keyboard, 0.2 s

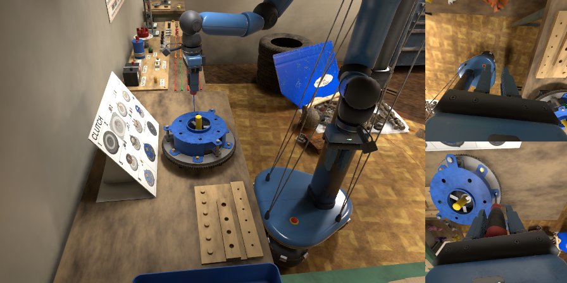R -66 502 965, 0 100 0, -28 0 96, 44. L 347 540 577, -1 100 -2, -100 -1 4, 24. Base. Camera 742, 1 63 78, 100 -1 0

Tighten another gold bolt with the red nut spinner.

R> w1 q2 x40
